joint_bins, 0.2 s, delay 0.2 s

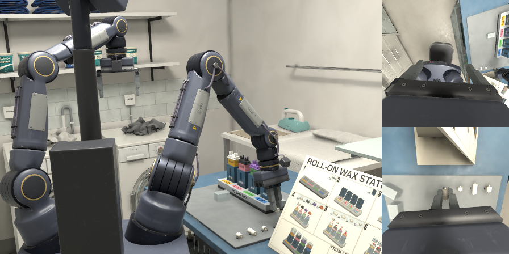R joints 8 19 -62 113 -8 39 96, 172 -542 84, -22 -10 -97, -43 90 0, 15. L joints -50 34 2 49 -14 113 48, 373 -55 457, 0 0 -100, 0 -100 0, 110. Torso joints 577. Base. Camera -1096 -148 622, 98 -10 -20, -11 -99 -4

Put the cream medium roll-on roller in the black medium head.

114 113 127 128 108 134 118 28 128 128 128 128 128 128 128 255 128 128 128 128
